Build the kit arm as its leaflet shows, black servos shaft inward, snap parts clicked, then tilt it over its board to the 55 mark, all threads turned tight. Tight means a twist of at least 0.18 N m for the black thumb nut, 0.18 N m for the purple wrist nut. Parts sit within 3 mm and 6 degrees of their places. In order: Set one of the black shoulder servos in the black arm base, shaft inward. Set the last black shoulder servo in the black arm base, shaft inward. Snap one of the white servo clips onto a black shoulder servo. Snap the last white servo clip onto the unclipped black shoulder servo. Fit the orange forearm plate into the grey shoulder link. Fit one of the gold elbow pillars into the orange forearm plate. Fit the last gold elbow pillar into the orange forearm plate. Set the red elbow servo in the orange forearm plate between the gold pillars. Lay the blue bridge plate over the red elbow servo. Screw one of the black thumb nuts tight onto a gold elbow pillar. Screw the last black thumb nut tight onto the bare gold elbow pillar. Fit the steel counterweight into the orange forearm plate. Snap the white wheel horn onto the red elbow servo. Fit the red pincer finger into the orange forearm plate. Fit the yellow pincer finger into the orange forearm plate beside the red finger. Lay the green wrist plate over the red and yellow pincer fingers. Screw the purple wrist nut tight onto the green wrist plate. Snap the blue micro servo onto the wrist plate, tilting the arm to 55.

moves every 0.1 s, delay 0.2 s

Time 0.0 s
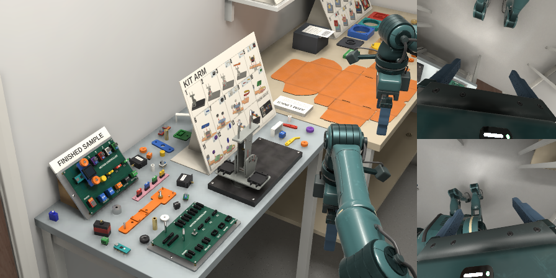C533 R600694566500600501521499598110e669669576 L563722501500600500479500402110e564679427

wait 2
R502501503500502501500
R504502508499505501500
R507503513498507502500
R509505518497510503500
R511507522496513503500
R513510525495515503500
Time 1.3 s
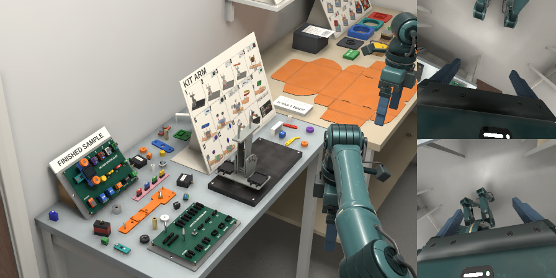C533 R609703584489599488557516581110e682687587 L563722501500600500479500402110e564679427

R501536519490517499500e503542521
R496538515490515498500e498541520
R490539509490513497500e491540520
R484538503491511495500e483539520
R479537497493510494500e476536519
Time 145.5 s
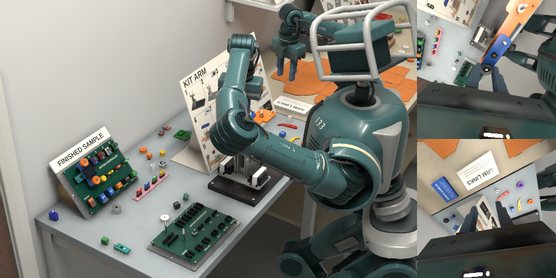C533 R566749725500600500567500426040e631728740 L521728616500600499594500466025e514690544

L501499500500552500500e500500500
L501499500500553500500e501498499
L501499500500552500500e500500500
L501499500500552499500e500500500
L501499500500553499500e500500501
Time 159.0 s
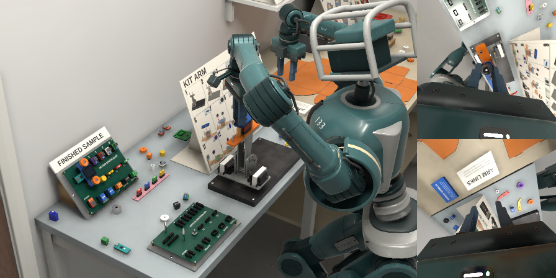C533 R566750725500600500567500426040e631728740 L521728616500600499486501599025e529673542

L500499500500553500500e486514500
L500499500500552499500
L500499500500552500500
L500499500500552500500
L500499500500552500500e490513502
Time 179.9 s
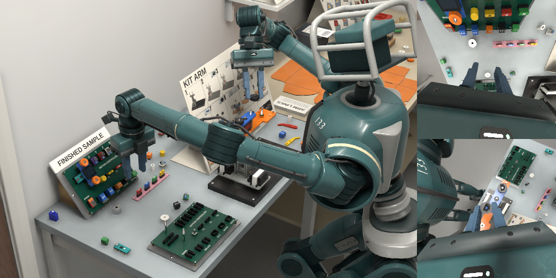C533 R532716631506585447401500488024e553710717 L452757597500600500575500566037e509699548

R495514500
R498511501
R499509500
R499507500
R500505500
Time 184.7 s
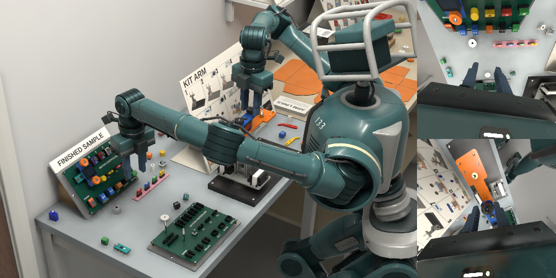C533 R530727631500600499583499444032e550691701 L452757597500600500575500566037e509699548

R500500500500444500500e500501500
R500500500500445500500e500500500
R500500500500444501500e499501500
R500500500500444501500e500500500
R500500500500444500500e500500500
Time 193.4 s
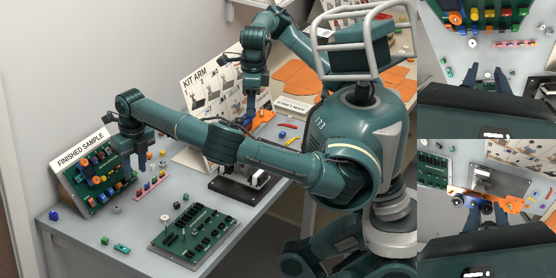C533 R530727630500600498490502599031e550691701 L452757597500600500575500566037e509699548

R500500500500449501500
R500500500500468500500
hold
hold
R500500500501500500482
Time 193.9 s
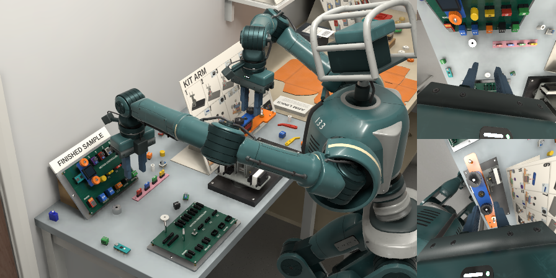C533 R530727630501600498422502562031e548694700 L452757597500600500575500566037e509699548

hold
hold
hold
hold
hold
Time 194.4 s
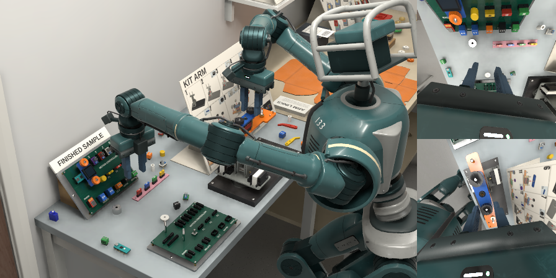C533 R530727630501600499421501562026e548694700 L452757597500600500575500566037e509699548

R500500500499504500500
R500500500499522500500e506491502
R500500500500541500500
R500500500500551500500
R500500500500552500500e513484500
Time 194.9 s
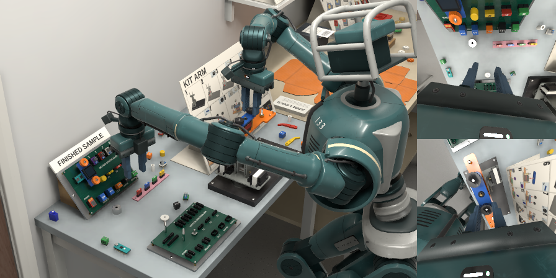C533 R530727630500600498437502578024e550691700 L452757597500600500575500566037e509699548

R500500500500552500500
R500500500500552500500e513483498
R500500500500552500500
R500500500500552500500e514483497
R500500500500553499500
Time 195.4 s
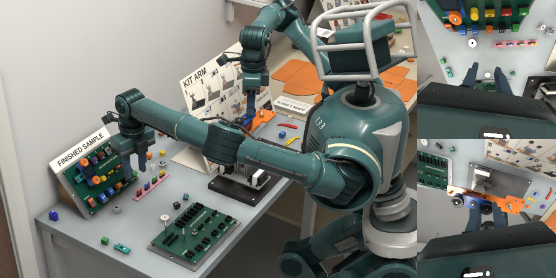C533 R530727630500600498529502596024e557682700 L452757597500600500575500566037e509699548

R500500500500553499500e514483494
R500500500501553500500
R499500500501552500500
R499500500500553500500e516484491
R499500501500552500500
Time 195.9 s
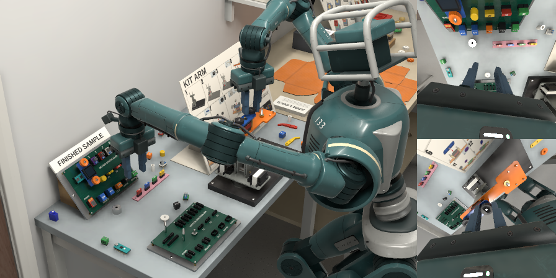C533 R530727630500600499596500529024e565673697 L452757597500600500575500566037e509699548

R499500501500552500500e518484489
R499500501500552500500
R498500501500553500500
R498500502500553500500
R498500502500553500500e509492492
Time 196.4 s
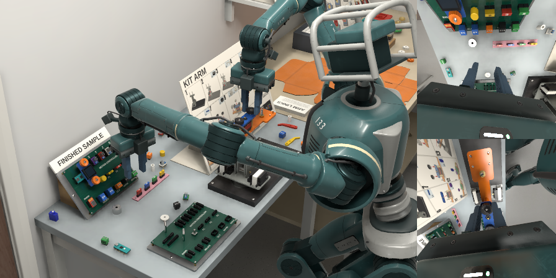C533 R530727630500600498577499437024e574665692 L452757597500600500575500566037e509699548

R498500502501552500500e501498498
R498500502501552500500e499500500
R498500502501553500500e499501500
R498500502501552500500e499501501
R498500503501552500500e499500501
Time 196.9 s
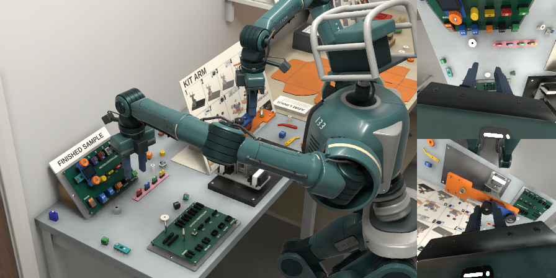C533 R530727630500600498490498401024e576663690 L452757597500600500575500566037e509699548

R498500503501552500500e501498499
R498500503501552500500e501499499
R498500503501553499500e500500499
R498500503501549499500e498502501
R498500503501530500500
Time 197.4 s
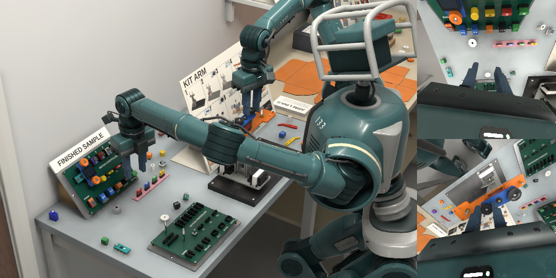C533 R530727630500600498412499453024e576663690 L452757596500600500575500566037e509699548

R498500503501510500500
hold
hold
R498500503501500500510
R498500503501500500508
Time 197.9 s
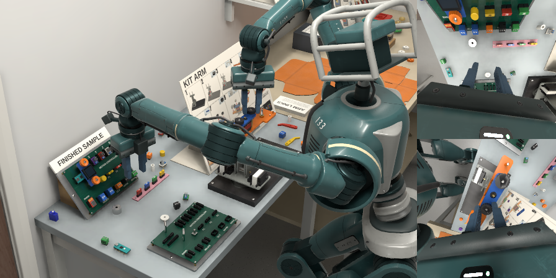C533 R530727630500600498401500489024e576663689 L452757597500600500575500566037e509699548

hold
R501500500
R501500500500498500500
R501500500500491500500
R501500499500482500500
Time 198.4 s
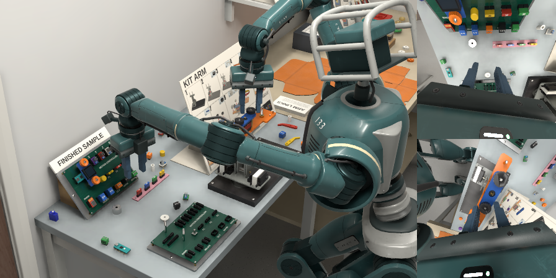C533 R530727630500600498401500489032e576663690 L452757597500600500575500566037e509699548

R500500498500467500500
R500500499500453500500
R500500500500446500500
R500500500500445500500
R500500499500445501500
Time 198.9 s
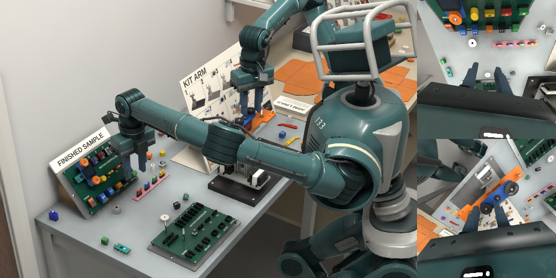C533 R530727630501600498423499436032e569669695 L452757597500600500575500566037e509699548

R500500499500445501500
R500500500500445500500e485515506
R500500500500445500500
R500500500500445500500
R500501500500445500500
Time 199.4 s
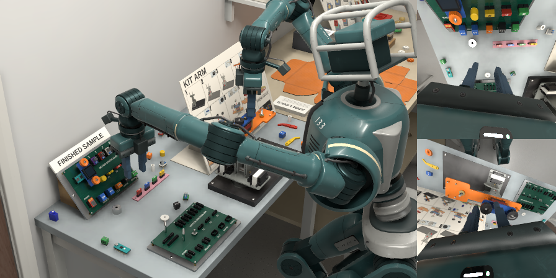C533 R530727630500600499505499400032e561677698 L452757597500600500575500566037e509699548

R500500499500445500500e487516502
R501500499500445500500
R500500499500445500500
R500501500500445500500
R500500500500445500500e492512500
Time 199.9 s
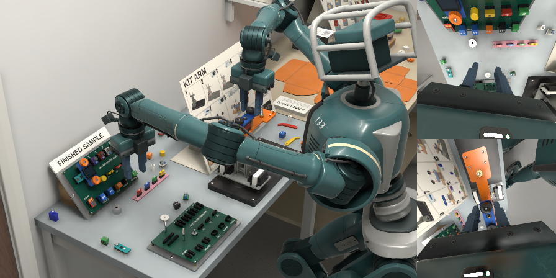C533 R530727630500600498593499462032e552688700 L452757597500600500575500566037e509699548

R500500500500445501500e498503500
R500500500500445501500e501499500
R500500500500445500500e499501500
R500500500500445500500e500499500
R500500500500446500500e500500500
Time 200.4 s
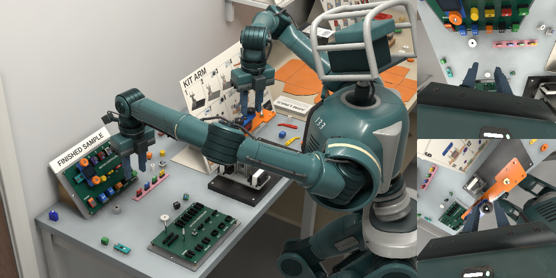C533 R530727630500600498580501560032e550691700 L452757597500600500575500566037e509699548

R500500500500445500500e500500499
R500500500500445500500e500499499
R500500500500445501500e499500499
R500500500500445501500e500500500
R500500500501445500500e498503499
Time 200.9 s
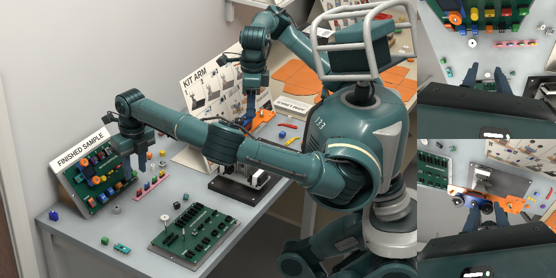C533 R530727630501600498500502600032e550691700 L452757597500600500575500566037e509699548

R500500500501449500500
R500500500500468500500
R500500500
hold
R500500500500500500482
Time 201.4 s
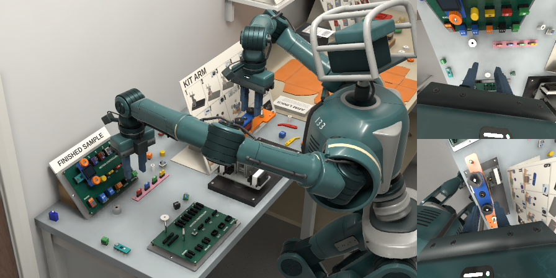C533 R530727630500600498422501562032e548694700 L452757597500600500575500566037e509699548

hold
R500500500
hold
R501500499500504500500
R501500499500522500500
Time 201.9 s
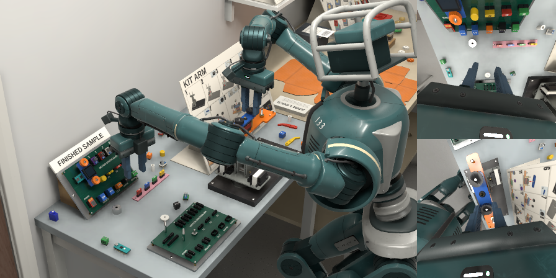C533 R530727630500600498421501562024e548694700 L452757597500600500575500566037e509699548

R501500500500541500500e510485501
R501500500500550500500
R501500500500553500500
R501500499500553499500e513482499
R501500499500554499500
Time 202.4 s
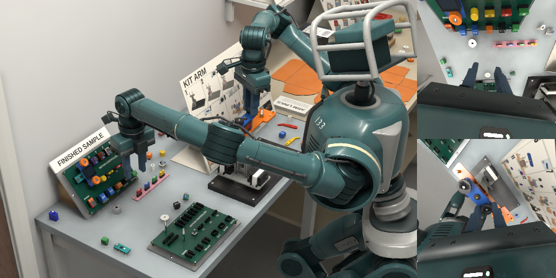C533 R529727630500600498470501595024e552688700 L452757597500600500575500566037e509699548

R501500499500553499500
R501500499500553500500e514483497
R501500499500553500500
R501500499500553500500e515483495
R501500499499553500500
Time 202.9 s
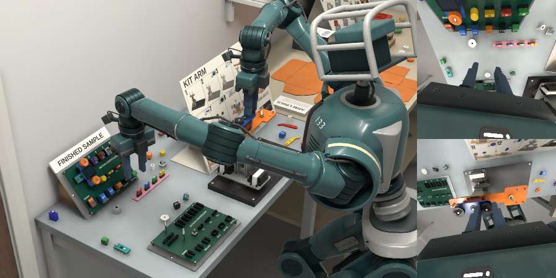C533 R530727630500600499563501578024e559679699 L452757597500600500575500566037e509699548

R500500499499553500500e516483493
R500500499500554500500
R500500499500553500500e517483490
R500500499500552500500
R499500500500553500500e517484488
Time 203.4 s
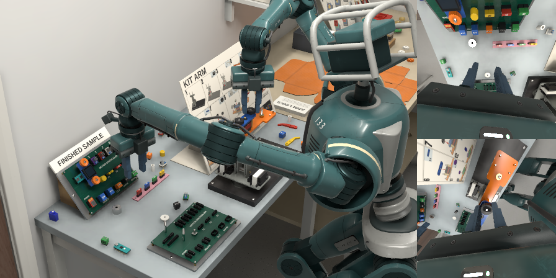C533 R530727630500600499600500490024e568670695 L452757597500600500575500566037e509699548

R499500500500553500500
R499500500500553500500
R498500500500553500500e511491491
R498500501500552500500e504497497
R498500501500552500500e499500501
